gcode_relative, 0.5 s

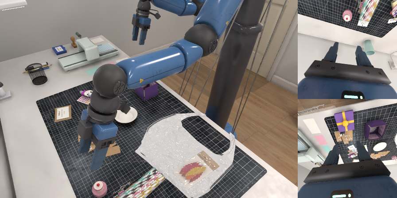R 373 -167 224, 23 9 -97, -36 93 0, 55. L 658 489 223, 38 18 -91, -42 91 0, 55. Base. Camera 587 831 691, -20 -73 -65, -96 27 -1

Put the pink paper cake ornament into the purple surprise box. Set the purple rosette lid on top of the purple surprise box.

T1 G91 G1 X0.4 Y0.0 Z-49.1
T2 G91 G1 X0.2 Y0.1 Z-49.4
